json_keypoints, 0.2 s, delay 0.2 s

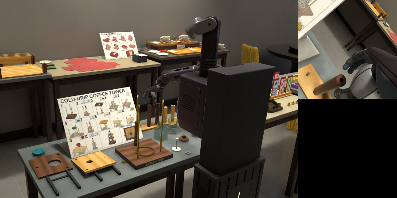R 650 -172 160, 0 0 -100, 94 34 0, 39, tips 13 13 104, 20 65 105, 6 66 105, -8 34 55, -18 33 50. Base. Camera -735 813 777, 77 -54 -33, -57 -82 3
{"arm": {"points": [650.5, -171.9, 279.8, 622.5, -181.8, 159.8, 678.2, -161.7, 159.8], "thumb": [12.7, 13.3, 104.2], "index": [20.4, 64.7, 105.0], "middle": [5.5, 65.6, 104.9], "ring": [-7.9, 33.8, 55.0], "little": [-18.1, 32.8, 50.0]}, "base": [0.0, 0.0, 0.000]}

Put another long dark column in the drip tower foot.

{"arm": {"points": [651.2, -172.0, 250.6, 628.5, -180.0, 130.6, 673.9, -163.7, 130.6], "thumb": [12.8, 18.4, 104.2], "index": [20.4, 58.5, 105.0], "middle": [5.5, 59.0, 104.9], "ring": [-8.0, 33.7, 55.2], "little": [-18.0, 32.8, 49.8]}, "base": [-0.2, 0.0, 0.000]}
